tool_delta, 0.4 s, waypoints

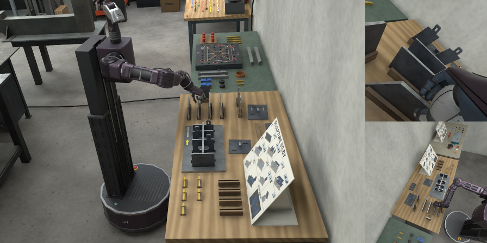R 14 1149 1922, 0 100 0, 100 0 -5, 21, tips 13 22 104, 20 57 105, 5 56 105, -8 34 55, -18 33 50. Base. Camera 1246, -4 56 83, 100 7 0

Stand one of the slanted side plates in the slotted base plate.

R500500500500500500486t500507500i500492500m500493500r500500500l500500499
